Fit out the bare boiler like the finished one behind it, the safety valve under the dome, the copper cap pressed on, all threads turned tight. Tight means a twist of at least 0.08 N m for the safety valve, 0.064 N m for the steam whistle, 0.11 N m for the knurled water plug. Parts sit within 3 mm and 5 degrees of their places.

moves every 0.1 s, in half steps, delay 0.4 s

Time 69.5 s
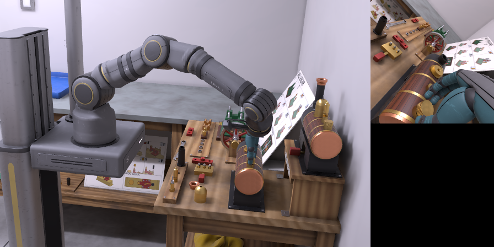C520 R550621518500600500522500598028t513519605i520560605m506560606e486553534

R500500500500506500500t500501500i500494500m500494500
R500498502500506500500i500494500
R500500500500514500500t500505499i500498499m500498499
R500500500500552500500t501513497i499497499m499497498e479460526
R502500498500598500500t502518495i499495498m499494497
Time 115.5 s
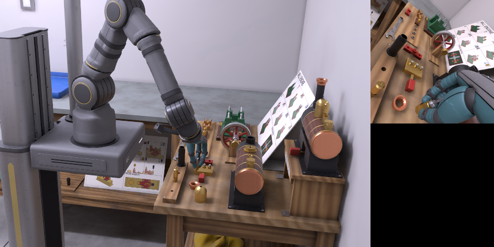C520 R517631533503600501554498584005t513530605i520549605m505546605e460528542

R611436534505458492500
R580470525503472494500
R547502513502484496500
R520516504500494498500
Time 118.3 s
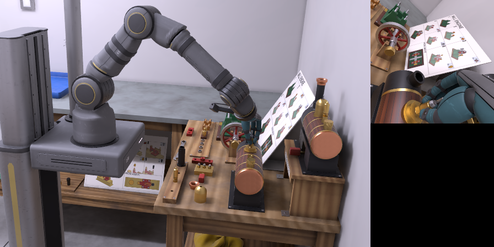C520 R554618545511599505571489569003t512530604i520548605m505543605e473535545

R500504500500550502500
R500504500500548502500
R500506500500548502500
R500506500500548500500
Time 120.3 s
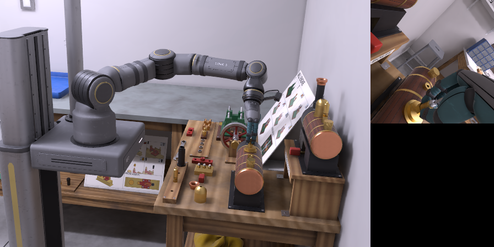C520 R554618546494599491470490405003t512531604i520548605m505544605e484575597

hold
R500496498500502500500t504509497i498493497
R500496498500496500500t502504499i499497499m500499500
R500496498500464500500t500499500i500501500m500501500
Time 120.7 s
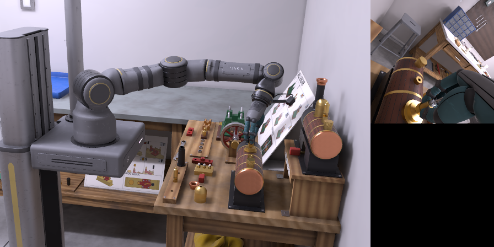C520 R554618546491599494443490418003t512531604i520549605m505545605e494577582

R500496498500422500500t500499500e437484602
R500498498500388498500t500498500i500501500m500502500
R500498496502368498500t500498500i500502500m500503500
R501498494502360498500t500496500i500504500m500506500
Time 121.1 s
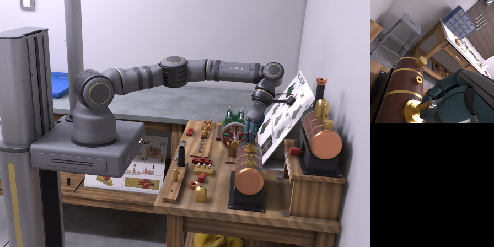C520 R554618546491599494444490418004t512531605i520550606m505545606e494577582

R501498494502356500500t501496500m501508499e406388528
R498500496500362500500i500501500
R496504496502370502500m500502500
R496506498502384502500
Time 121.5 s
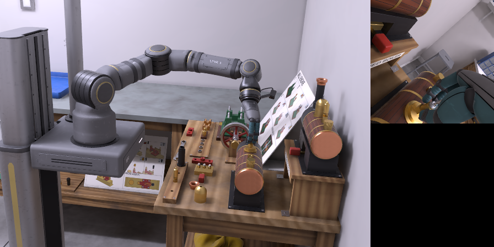C520 R555618546498600493506493400010t512528605i520552606m505549606e480572600

R500500498502400500500m500499500
R502494500502414498500e486410330
R502490500502424498500
R502492498500422500500
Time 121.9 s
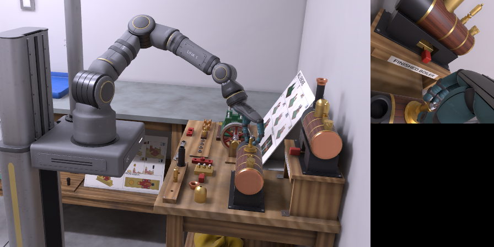C520 R554619545502600495578495437017t513525605i520554606m505555605e467549598

R502494498500414502500
R504494496502404502500e520508424
R504496498504392502500
R504500500504378502500
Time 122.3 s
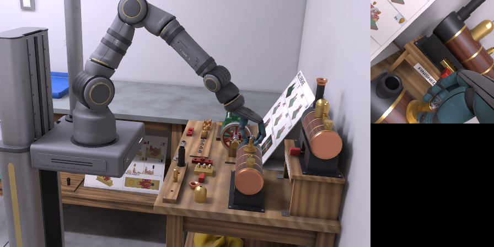C520 R554619546504600497599496485016t513525605i520553606m505554605e464530569

R502502500502366504500
R500502498499360506500
R500502498497358506500
R498504498497358506500
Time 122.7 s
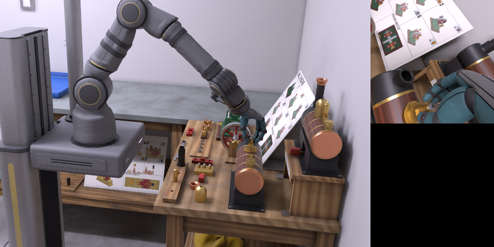C520 R555618546504600499590497543016t513525605i520553606m505554605e466530554

R496504496500384504500
R496502496500432502500
hold
R498500500500496500500
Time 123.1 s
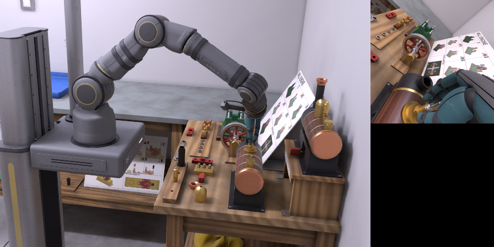C520 R555618546501600500527500596017t513524605i520553606m505554605e480541545

hold
hold
R500498500500502500500t500506500i500494500m500495500
R500498500500504500500
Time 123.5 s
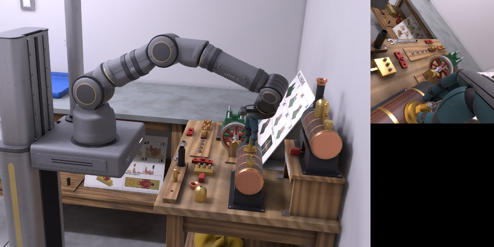C520 R554618546500600500486500599017t513524605i520553606m505554605e489553542

R500498500500506500500t500506500i500493500m500495500
R500500500500506500500t500501500i500493500m500495500
R500500500500506500500t500500499i500496499m500495500
R500500500500506500500t500504499i499496499m500499500
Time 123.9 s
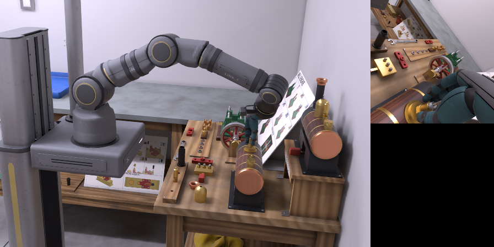C520 R554618546500600500486500599012t513527605i520551606m505551605e489553542

R500500498500506500500t501512497i498495498m500498498
R500500496500514500500t502519494i498494497m499495497
R502500498500554500500t502520493i498493496m499494496e472458513
R502500498500598500500t502517494i498493497
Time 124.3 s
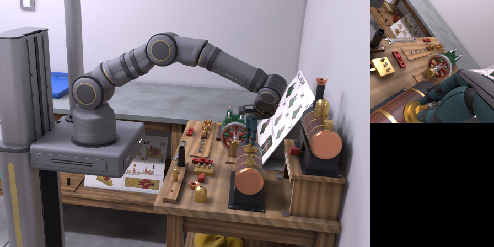C520 R554618546500600500490500599007t513527605i521545606m505547606e488552542

R502500500500632500500t503518494i498491496
R502498500500644500500t503519493i497490496m500493497
R502500500500646500500
R502500500500644500500
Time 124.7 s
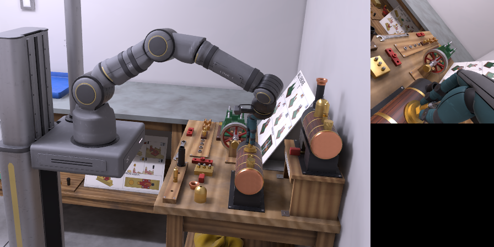C520 R555619546500600500509500600004t512530605i520545606m505547605e486549543

R500500498500630500500
R500502498500616502500
R500502498500604502500e484498593
R500504500500598502500
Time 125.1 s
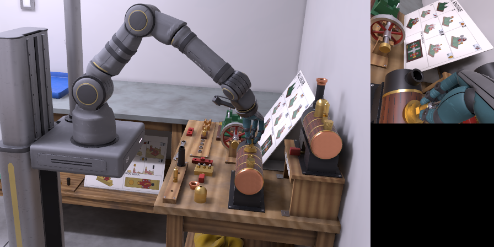C520 R555618546500600500582500558004t512530605i520545606m504546605e473534549

R500504498500594500500
R500504498498596500500
R502502498498612502500e521618679
R502500498498628502500
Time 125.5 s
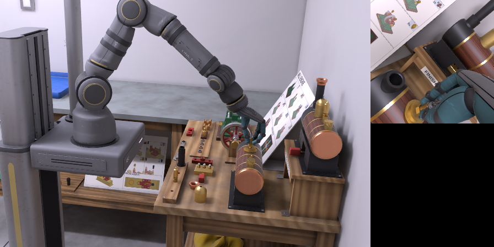C520 R554619545499600500599501490004t512530605i520546606m504546605e465529561

R502498498498642502500
R502500498498646500500i497489495
R502500498498646500500
R500500498498646502500
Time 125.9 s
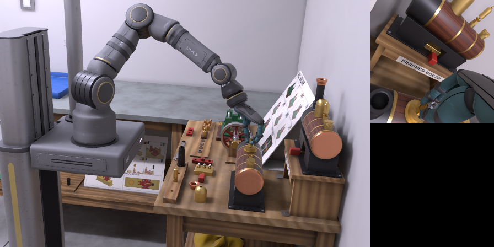C520 R554619545499600501574501433004t512530605i520546606m505546605e467539587

R500500498498646502500t505520492
R500500498500638502500
R498500498500596502500
R498500498500548502500
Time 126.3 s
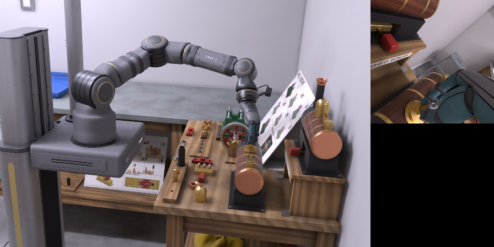C520 R554618545501600501495501400004t510530605i519545606m504547605e477565600

hold
Rt506519493m500492496
hold
Rt505515495i499492497m500494497
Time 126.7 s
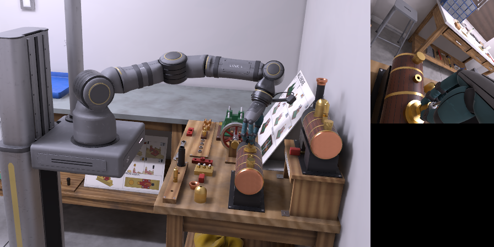C520 R554619546500600500429500430004t510530605i519546606m504547605e493574581

R498500498500502500500t501505499i500497499m500498499
R498500498500496500500t499500500i500501500m500501500
R500500498502456498500t500499500i499502500m500502500e472492557
R502500498502406498500t500499500i499502500m500503501
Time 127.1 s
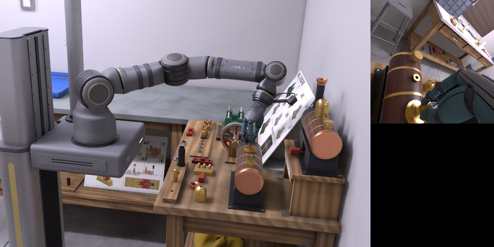C520 R554619546500600500427500431004t511530605i519546606m504547605e494574579

R500498500500368498500t501498499i500503500m500503500
R500498500498354500500t501495499i500507500m500505500e398444608
R498498498498352500500t501497500i500507500m501504500
R500498496498352500500t502498500i500504499
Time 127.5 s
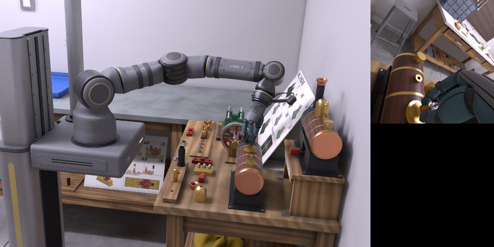C520 R555619545500600501437501422008t510528605i520547606m504548605e494574581

R498500498498354500500t502500500
R498502498498358500500
R498504500500370500500
R502500500500384498500
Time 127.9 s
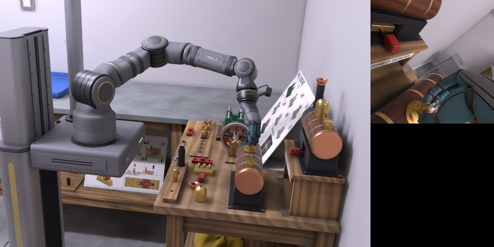C520 R555619545500600501519501402017t511524605i520554606m505553605e477565600

R504496500500394498500e486422332
R504490498500400496500
R502490498500402498500e504482386
R504492498502398498500e516500411
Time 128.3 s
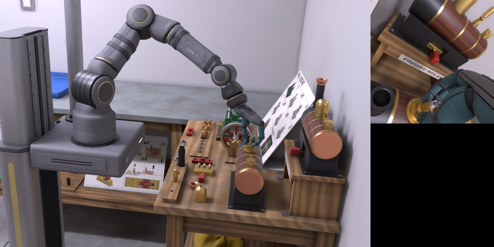C520 R554620545498600501586502449017t513525604i520554605m505554605e467540588

R504496500502384500500
R504498498504368500500
R502498498504358500500
R500500498504354500500
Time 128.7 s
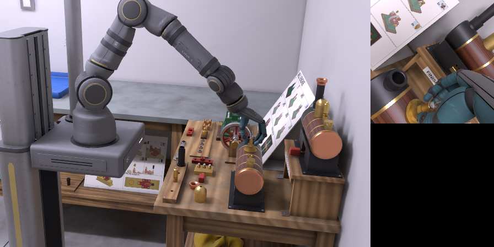C520 R554619546499600499600501508017t513525604i520554605m505554605e465529561

R498502498504354500500
R496502496502364502500
R496502496502410502500
R498502498500458502500
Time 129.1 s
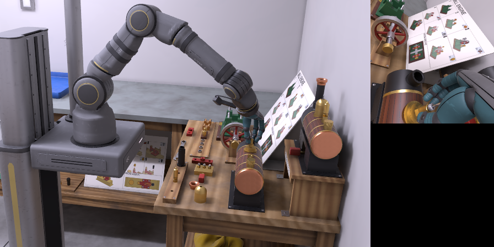C520 R555618546500600499564501577017t513525604i520554605m505554605e473534550

R498500500500490500500
hold
hold
R500500498500502500500t500503500i500498500m500497500
